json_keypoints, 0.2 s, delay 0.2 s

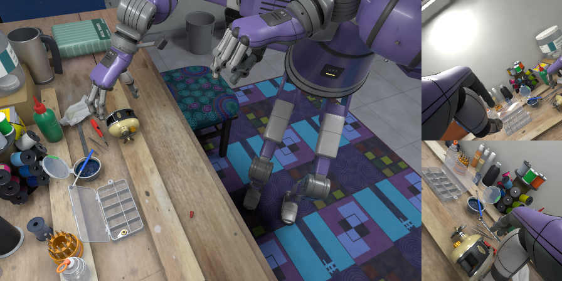R 382 -501 84, 0 0 -100, 92 -39 0, 94, tips 15 -8 124, 24 101 125, 6 101 125, -10 40 66. L 416 -221 280, 27 -33 -90, -61 67 -43, 13, tips 15 -27 124, 15 -66 125, 6 -44 74, -10 -40 66. Camera 821 -125 579, -63 -18 -75, -34 94 6
{"right": {"points": [382.3, -501.7, 203.7, 329.3, -479.4, 83.9, 434.4, -523.5, 83.5], "thumb": [15.3, -7.7, 124.1], "index": [23.6, 101.2, 125.4], "middle": [6.0, 101.4, 125.2], "ring": [-9.9, 40.2, 66.4]}, "left": {"points": [383.6, -181.5, 388.5, 406.5, -210.2, 273.0, 426.4, -232.2, 287.2], "thumb": [14.9, -27.0, 124.1], "index": [15.3, -66.1, 125.1], "middle": [6.2, -43.7, 74.3], "ring": [-10.0, -40.1, 66.1]}}

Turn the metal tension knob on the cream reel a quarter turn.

{"right": {"points": [382.4, -502.2, 164.8, 329.4, -479.8, 45.0, 434.7, -524.1, 44.7], "thumb": [15.4, -7.8, 124.0], "index": [23.9, 101.5, 125.6], "middle": [6.0, 101.6, 125.2], "ring": [-10.1, 40.2, 66.0]}, "left": {"points": [383.5, -181.5, 388.5, 406.3, -210.1, 273.0, 426.4, -232.3, 287.3], "thumb": [15.0, -26.8, 124.0], "index": [15.1, -66.9, 125.1], "middle": [6.1, -43.5, 74.7], "ring": [-10.0, -41.0, 65.4]}}
